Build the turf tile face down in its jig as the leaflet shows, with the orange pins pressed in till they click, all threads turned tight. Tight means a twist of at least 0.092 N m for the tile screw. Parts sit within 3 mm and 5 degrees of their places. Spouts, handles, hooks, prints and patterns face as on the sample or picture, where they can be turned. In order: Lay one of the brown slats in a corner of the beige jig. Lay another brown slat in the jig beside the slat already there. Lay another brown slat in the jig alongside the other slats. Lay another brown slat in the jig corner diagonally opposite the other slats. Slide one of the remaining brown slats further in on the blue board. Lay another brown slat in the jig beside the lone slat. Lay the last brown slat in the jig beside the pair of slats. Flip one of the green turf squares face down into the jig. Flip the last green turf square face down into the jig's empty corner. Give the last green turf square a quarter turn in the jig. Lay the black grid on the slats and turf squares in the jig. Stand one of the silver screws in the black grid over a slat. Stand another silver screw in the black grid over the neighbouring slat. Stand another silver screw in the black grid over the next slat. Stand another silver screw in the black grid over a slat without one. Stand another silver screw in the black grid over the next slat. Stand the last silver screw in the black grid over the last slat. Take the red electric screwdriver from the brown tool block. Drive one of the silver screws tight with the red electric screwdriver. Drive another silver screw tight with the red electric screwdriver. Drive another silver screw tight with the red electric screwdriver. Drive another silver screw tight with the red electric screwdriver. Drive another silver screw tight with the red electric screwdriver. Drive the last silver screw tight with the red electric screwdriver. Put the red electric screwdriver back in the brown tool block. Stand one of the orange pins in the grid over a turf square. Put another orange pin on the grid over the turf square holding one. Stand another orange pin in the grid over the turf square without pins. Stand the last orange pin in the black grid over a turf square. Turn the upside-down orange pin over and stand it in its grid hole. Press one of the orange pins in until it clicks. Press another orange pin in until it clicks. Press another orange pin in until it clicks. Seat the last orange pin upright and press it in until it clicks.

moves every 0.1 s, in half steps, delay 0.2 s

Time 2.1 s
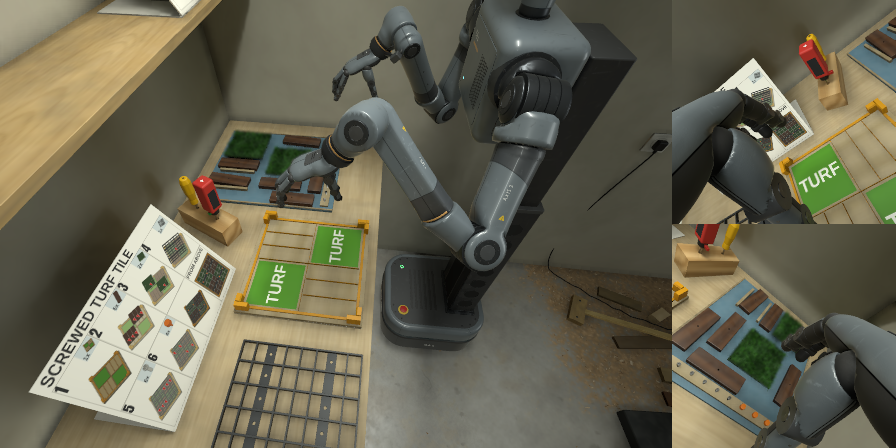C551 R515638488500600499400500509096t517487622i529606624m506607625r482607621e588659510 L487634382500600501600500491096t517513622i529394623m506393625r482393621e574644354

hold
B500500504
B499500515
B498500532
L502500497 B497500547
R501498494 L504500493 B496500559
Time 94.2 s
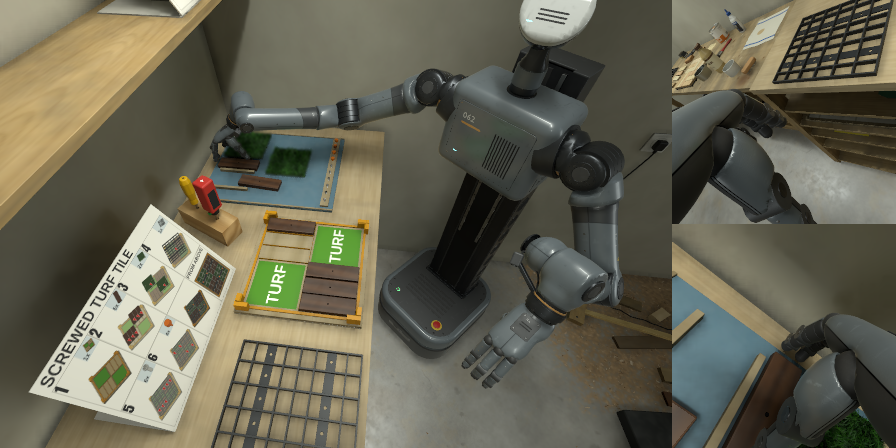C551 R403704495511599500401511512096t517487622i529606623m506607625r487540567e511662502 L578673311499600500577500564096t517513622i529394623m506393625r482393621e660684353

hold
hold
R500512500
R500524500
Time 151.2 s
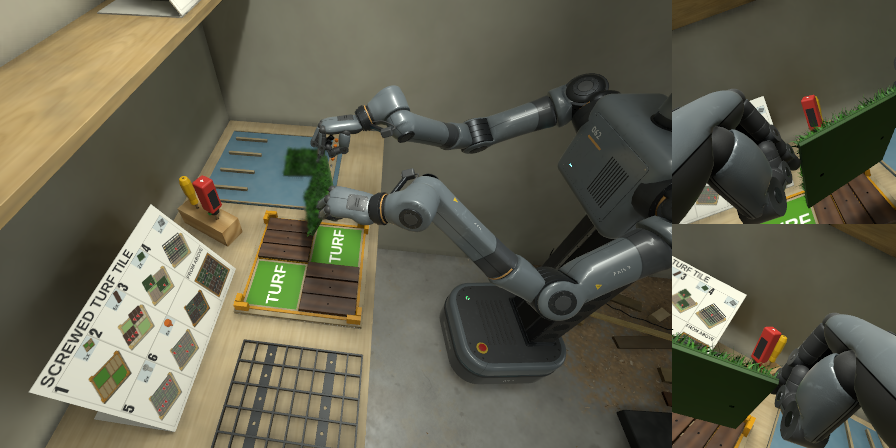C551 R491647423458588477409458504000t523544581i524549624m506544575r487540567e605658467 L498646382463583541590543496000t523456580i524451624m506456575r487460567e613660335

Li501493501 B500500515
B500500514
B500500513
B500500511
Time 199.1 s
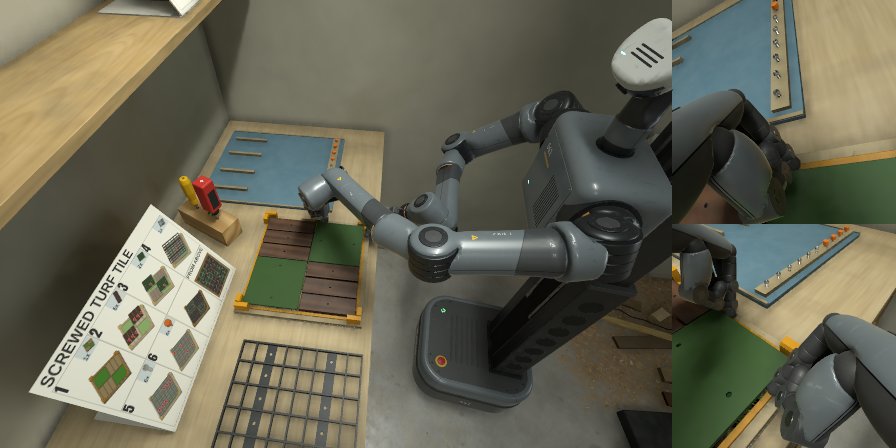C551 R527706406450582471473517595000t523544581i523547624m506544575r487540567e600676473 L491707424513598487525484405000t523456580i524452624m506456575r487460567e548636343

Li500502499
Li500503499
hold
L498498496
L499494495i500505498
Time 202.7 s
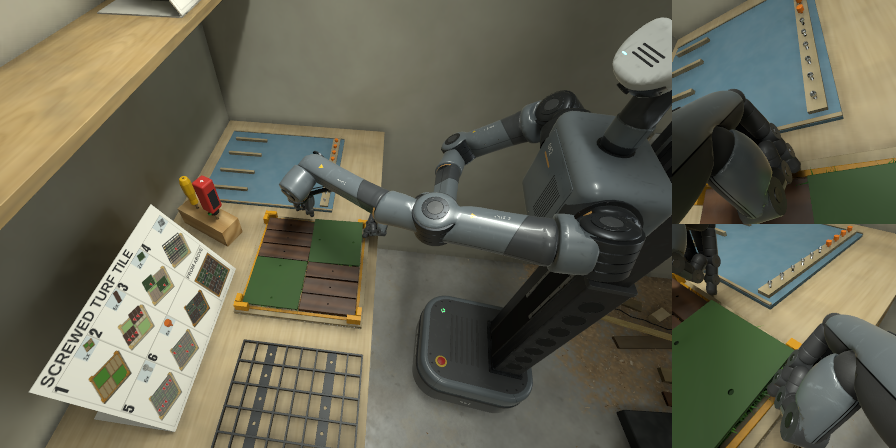C551 R525707406450582471473517595000t523543581i523546623m506544575r487540567e600675473 L480702425514598487525484404000t523455580i523454623m506456575r487460567e552636364

L498506460i500501500
Ri500504501 L499510474
L498508487
hold
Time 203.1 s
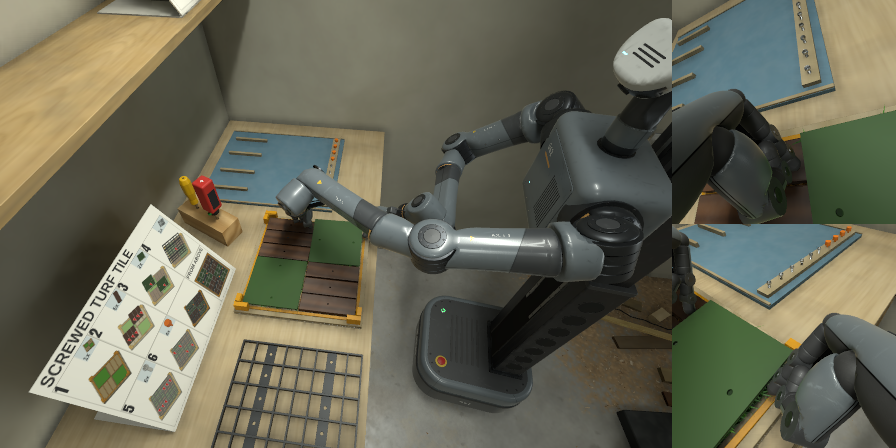C551 R526707406450582472473517595000t523544581i524547624m506544575r487540567e600675473 L479703415514598487525484404000t523456580i524452624m506456575r487460567e549640349

hold
hold
Ri500505502
hold
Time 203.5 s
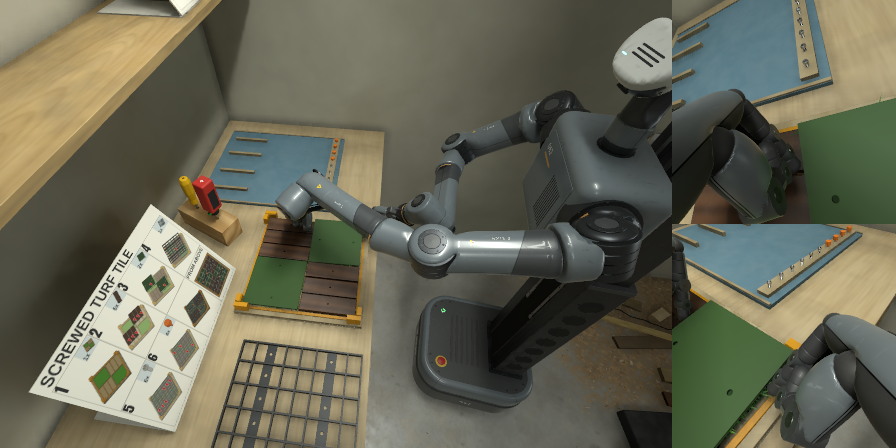C551 R526707406450582471473517595000t523543581i523547624m506544575r487540567e600675473 L479704413514598487525484404000t523456580i523453624m506456575r487460567e549640347

L498502499
L497502498
Ri500504501
hold
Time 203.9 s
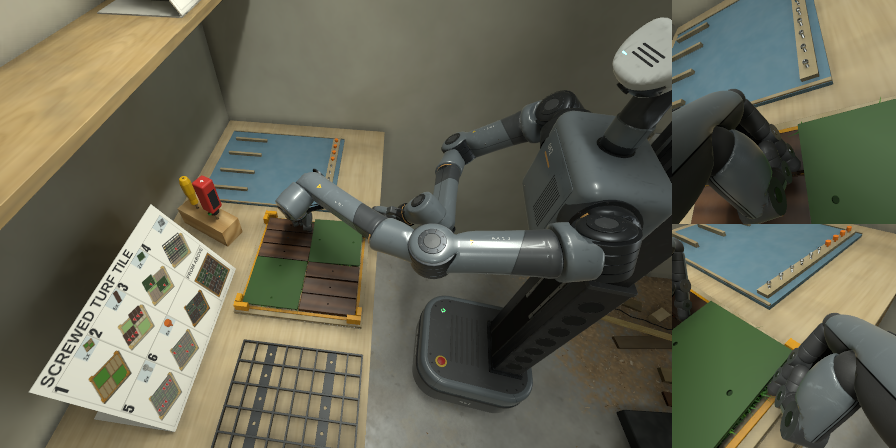C551 R526707407450582471473517595000t523544581i523547624m506544575r487540567e600675473 L479704413514598487525484404000t523456580i523453624m506456575r487460567e549640347

Ri500505502
Ri501508503
hold
Ri500505502
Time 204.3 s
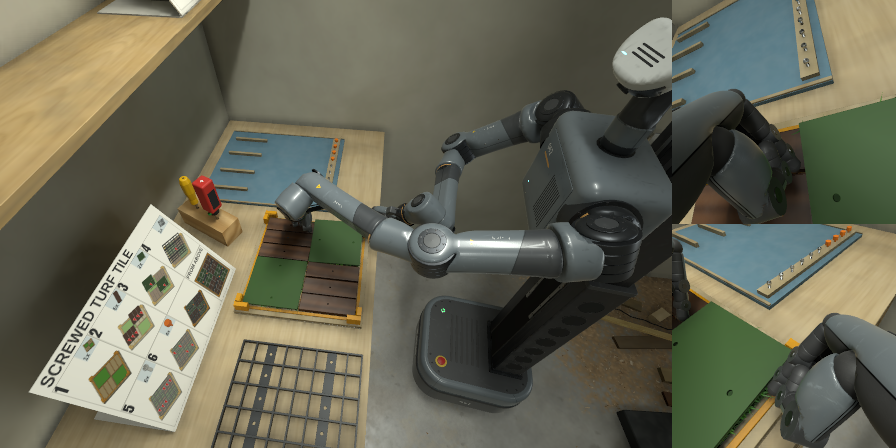C551 R525707407450582471473517595000t524544581i523547623m506544575r487540567e600675473 L479704413514598487525484404000t523456580i523453624m506456575r487460567e549640347

Ri500503501 L502504501
L504504500
Ri500502501 L507504500
Ri500502501 L508502498
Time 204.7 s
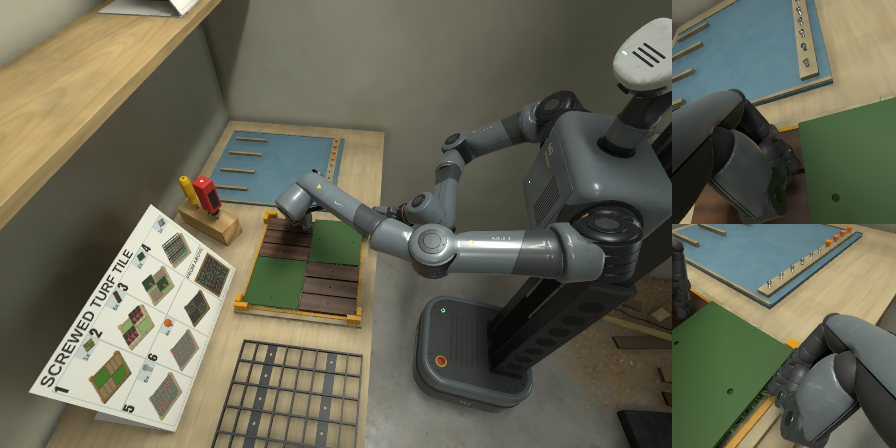C551 R526707406450582471473517595000t524544581i523547624m506544575r487540567e600675473 L479704413514598487525484404000t523456580i523453624m506456575r487460567e549640347

R493500500 L506502497
Ri500504501 L505504499
R493498500
R493498500 L504504500498500499500
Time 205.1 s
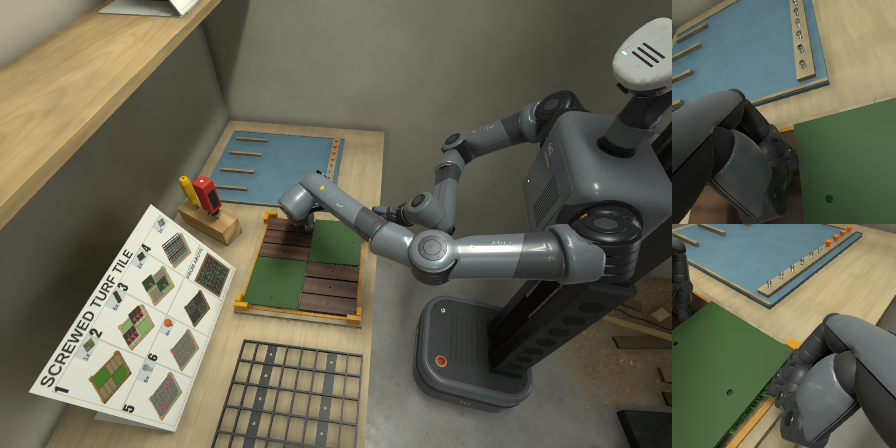C551 R525707406450582471473517595000t523544581i523546623m506544575r487540567e600675473 L480704413513598488525484404000t523456580i523453624m506456575r487460567e549641343

Ri500505502
Ri501506503
hold
Ri500505502
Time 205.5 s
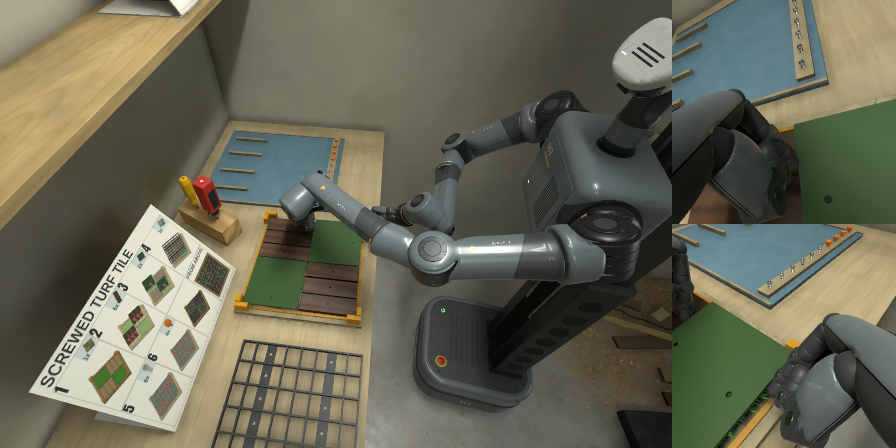C551 R525707407450582471473517595000t524544581i523544622m506544575r487540567e600675473 L481704413513598487525484405000t523456580i524453624m506456575r487460567e549641343

R493496500 L504500500
R495490501 L504492500
R495484501i500505502 L505482503
R496478502 L504474505i500502499
R496472502i500505502 L504472505i500502499
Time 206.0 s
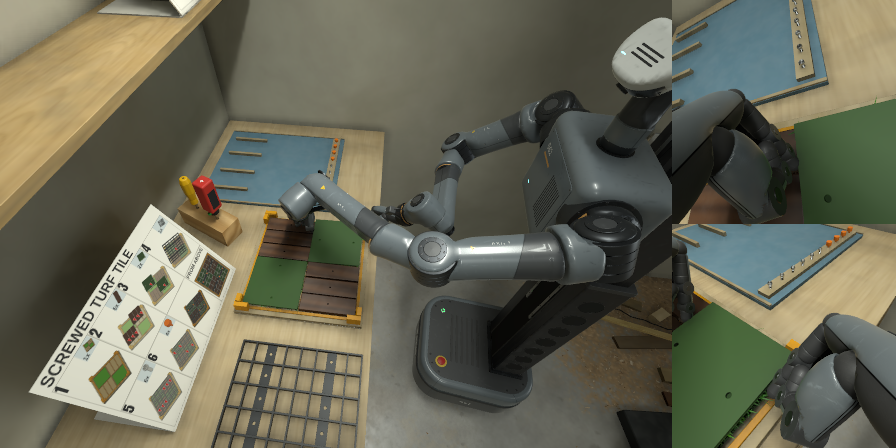C551 R525706406450582471473517595000t524544581i523543622m506544575r487540567e600675473 L481704413514598487525484405000t523456580i524452624m506456575r487460567e549641342

R496470502i500504502 L504472505i500503499
R496472502e489488503 L505474503
R496478502 L505478503
R496484502i500505501 L505484503
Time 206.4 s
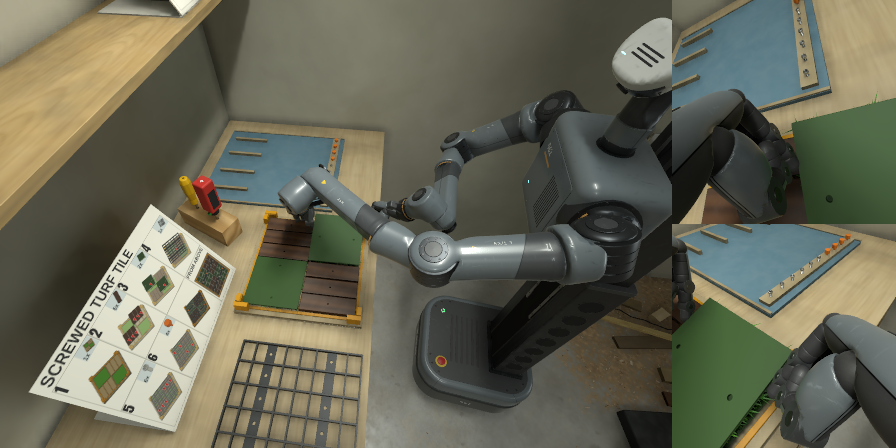C551 R525701407450582471473517595000t523544581i523543622m506544575r487540567e599674473 L481698413513598487525484405000t523455580i524452624m506456575r487460567e548639341

R496490502i500506502
Ri501506502
hold
Li500504498
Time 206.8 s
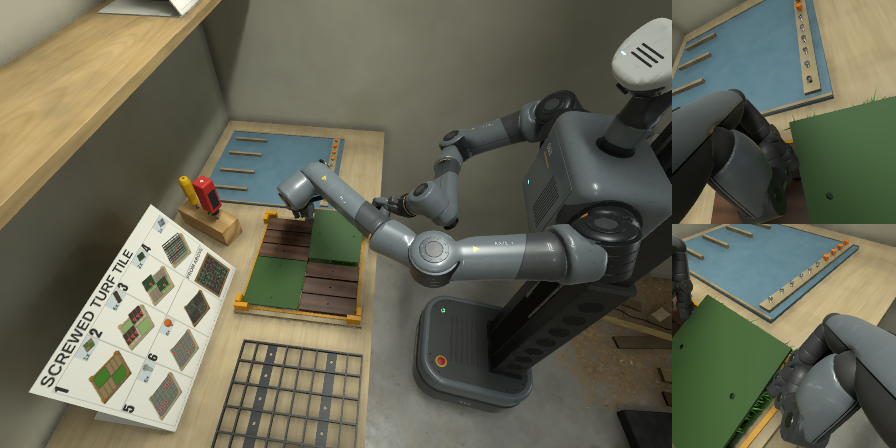C551 R525698407450582471473517595000t523543581i523545623m506544575r487540567e598673473 L481695413513598487526484405000t523456580i524451624m506456575r487460567e548638340

R494492499i501506501 L504494500500504500500i500505498
R494478494 L505480496500506500500
R493462492i501506502 L505464491501508498500i500503499e496480491
R494450487i501507502 L505452487501512498500e493470492
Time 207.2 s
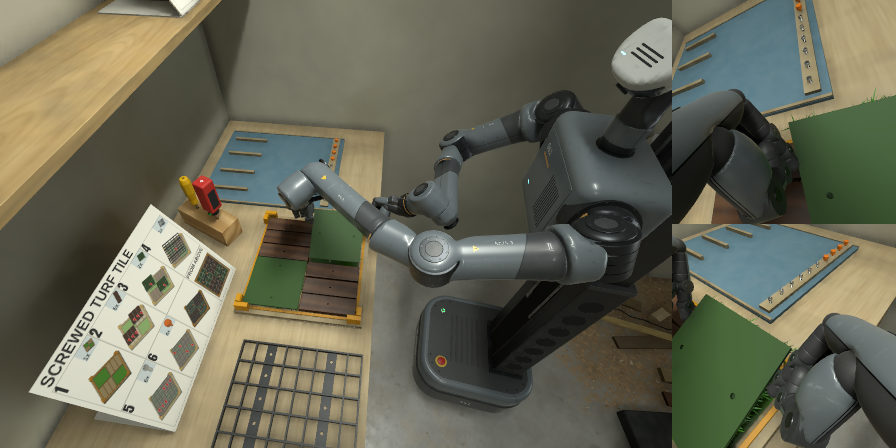C551 R525697407451582471473517595000t523543581i523545623m506544575r487540567e598673473 L481694413513598487525484404000t523455580i524452624m506456575r487460567e548637341

R495444485 L505446487499514497500i500504498e498470496
R494442483 L505442484499514497500i500506498
R495444488499498502500i501508502e476478489 L506446482i500506498
R495454497499490502500 L508456479500500500500i500506498
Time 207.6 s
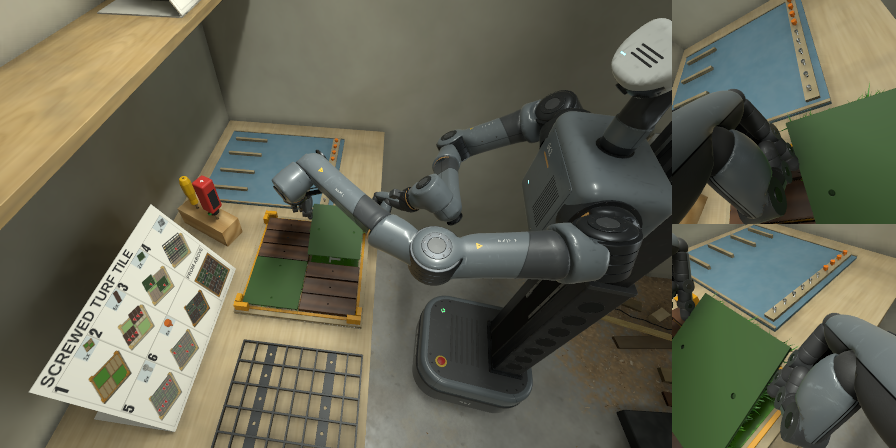C551 R525688404450582471473517595000t523543581i523545623m506544575r487540567e594671470 L480685410512598486518484403000t523455580i524452624m506456575r487460567e547632339

R498466508500480500500i501508502 L507470476500492500500i500504498
R497478517500474500500 L511482474499484497500
R496488523499470502500i501509503 L512492475499480497500
R495494525501468503500 L514496476501478498500i500503499
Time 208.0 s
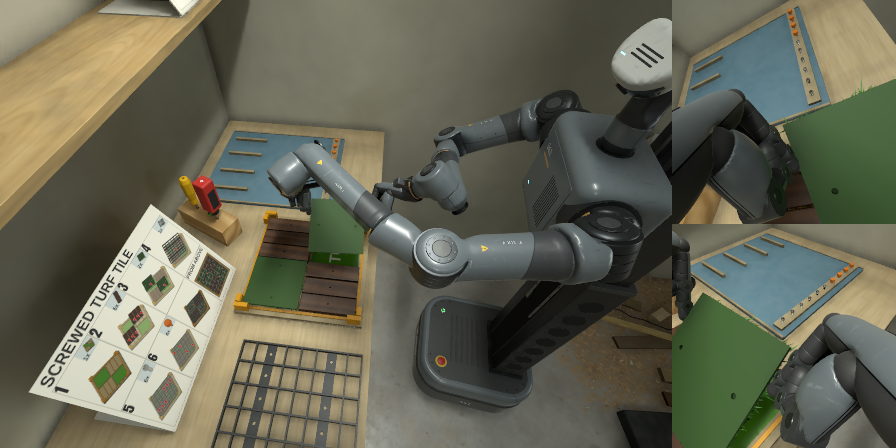C551 R525679403453582467465517592000t523543581i523546623m506544575r487540567e591667471 L480676406512598486518484403000t523456580i523455623m506456575r487460567e547629334

R495496525499468502500e528484555 L517498478501478498500
R494494522499468502500 L518500476501478498500
R492494521499468502500 L519500479501478498500i500501499
R492496521499468502500 L521500480499478497500i500501499
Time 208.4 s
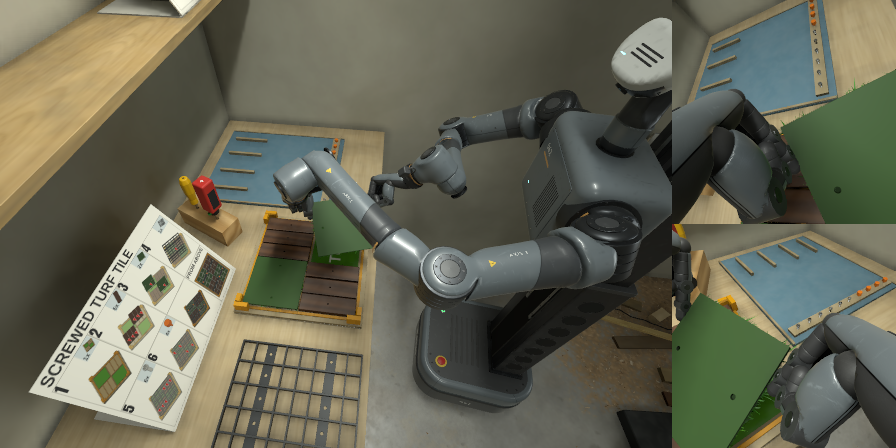C551 R525678408462582457445517582000t523544581i523546623m506544575r487540567e597665482 L482674400514598488533484407000t523456580i523455623m506456575r487460567e548629323

R491496520499468502500 L523500481498478499500
R489496519499466502500 L523502481500478500500
R487496518499466502500 L523500481501478498500i500499500
R486498517499468502500e520478530 L524500482501478498500
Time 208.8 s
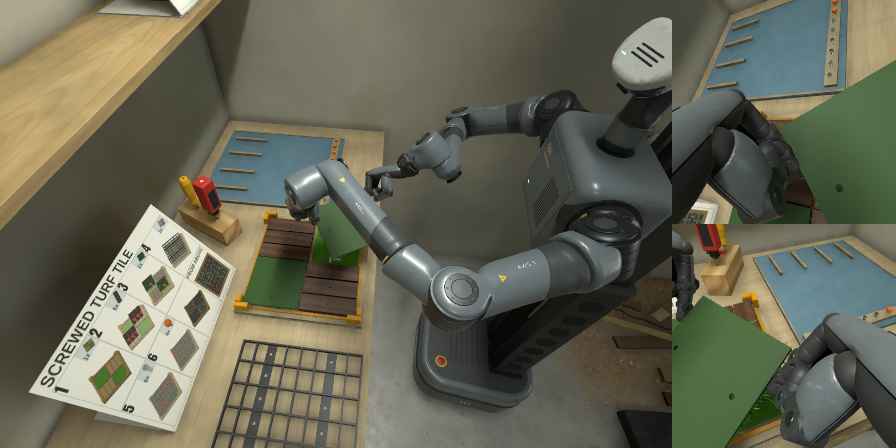C551 R525677412473582449428517567000t523544581i523546623m506544575r487540567e604663492 L485674394516598490548484414000t523456580i523456622m506456575r487460567e551629314

R485498514499468502500 L525500484501476498500
R485496514499468502500 L527500485500472500500
R483496513500468500500 L529502486500470500500i500503499
R482496511499466502500 L529500486501470498500i500501500
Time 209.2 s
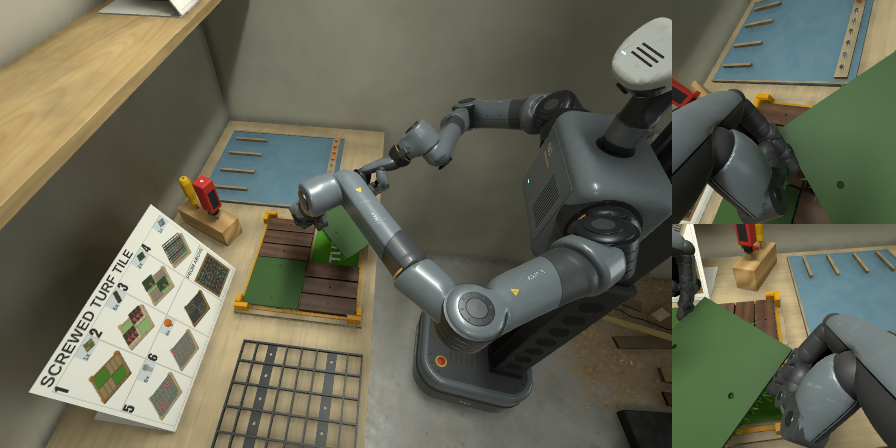C551 R523677416486582444413517547000t523544581i523547624m506544575r487540567e608659498 L489674389518598494563484424000t523455580i523456622m506456575r487460567e554628305

R483496509497466501500i501508502 L530500487501468498500i500505498e516488472
R482498508497468501500 L531500490500468500500e519488472
R481496505499468502500i501506502 L530498492500468500500i500504498e516488477
R481496505499468502500i501508503 L531498490501468498500e514494480
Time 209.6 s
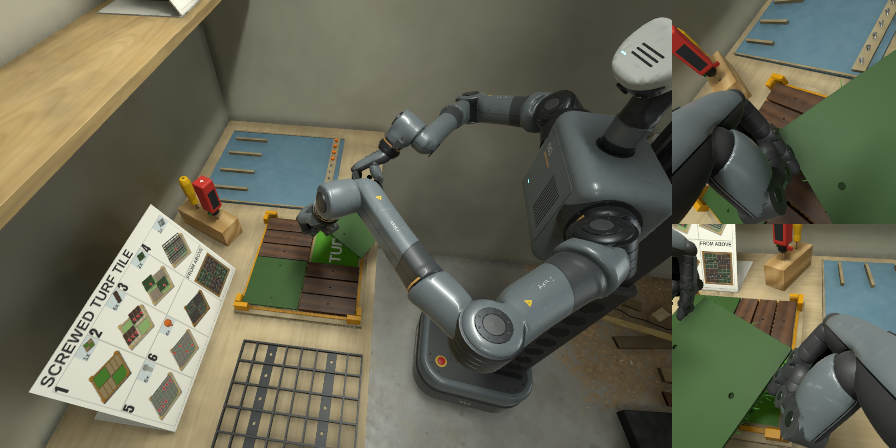C551 R520677419500582442405518525000t523544581i523547624m506544575r487540567e610655502 L494675385519598498579484440000t523455580i523458621m506456575r487460567e559627298

R480496502499468502500i500506502 L530498492501468498500e512496484
R479496500499466502500i500504501 L531500495500468500500
R480498498497466501500i500503501 L531500495500468500500
R480500498498468499500 L533502496500468500500
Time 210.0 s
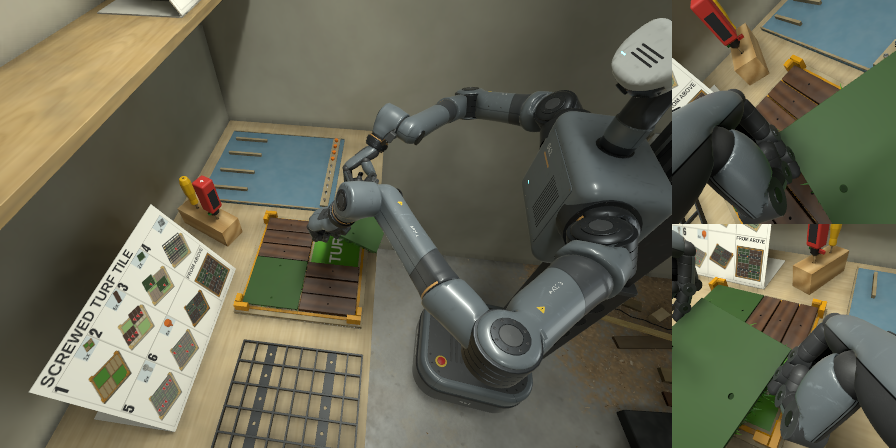C551 R517678422514582444402518502000t524544581i524548624m506544575r487540567e607651502 L500674382519598503591484461000t523456580i523461620m506456575r487460567e562625293

R481504496500472500500i500503501 L527506497500472500500
R488512493499480502500i500502501 L521514500500482500500
R494516494499488502500i500501501 L512514503501490498500
Ri500502501
